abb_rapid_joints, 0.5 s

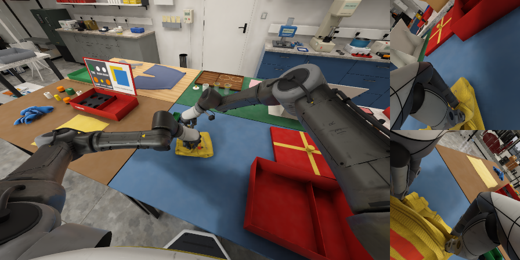R joints 96 19 -122 63 -5 34 81, 655 127 89, 14 3 -99, -26 97 -1, 0, tips 17 39 135, 18 55 136, 7 48 68, -11 47 60. L joints 45 53 -62 131 49 -57 6, 526 86 88, 19 4 -98, -26 97 -1, 0, tips 17 -39 135, 18 -56 136, 7 -48 68, -11 -46 60. Torso joints 746. Base. Head 9 46. Camera 136 14 626, 69 10 -72, 15 -99 0
T_ROB_R: MoveAbsJ [95.6,19.2,-122.4,63.4,-5.3,33.7,80.9], vmax, fine, tool0;
T_ROB_R: g_MoveTo 0.0;
T_ROB_R: Set_thumb [16.6,39.3,135.1];
T_ROB_R: Set_index [18.2,55.1,135.6];
T_ROB_R: Set_middle [7.0,48.4,67.9];
T_ROB_R: Set_ring [-10.6,46.7,60.3];
T_ROB_L: MoveAbsJ [45.5,53.4,-62.4,130.6,48.5,-56.9,6.4], vmax, fine, tool0;
T_ROB_L: g_MoveTo 0.0;
T_ROB_L: Set_thumb [16.6,-39.2,134.5];
T_ROB_L: Set_index [17.8,-55.8,135.8];
T_ROB_L: Set_middle [7.0,-48.5,68.1];
T_ROB_L: Set_ring [-10.7,-46.4,59.9];
Set_torso [746.0];
Set_base [0.0,0.0,0.0];
Set_head [8.5,45.8];

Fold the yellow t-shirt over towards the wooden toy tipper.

T_ROB_R: MoveAbsJ [94.0,14.7,-122.6,60.2,-4.7,32.2,81.5], vmax, fine, tool0;
T_ROB_R: Set_thumb [20.5,71.7,120.2];
T_ROB_R: Set_index [23.8,24.1,118.8];
T_ROB_R: Set_middle [7.0,47.9,68.3];
T_ROB_R: Set_ring [-10.6,46.1,60.4];
T_ROB_L: MoveAbsJ [41.7,57.1,-62.5,131.0,48.0,-53.3,3.5], vmax, fine, tool0;
T_ROB_L: Set_thumb [20.6,-69.7,121.0];
T_ROB_L: Set_index [24.7,-23.9,119.0];
T_ROB_L: Set_middle [7.0,-48.0,68.5];
T_ROB_L: Set_ring [-10.7,-46.2,60.2];
Set_base [0.2,-0.1,0.0];
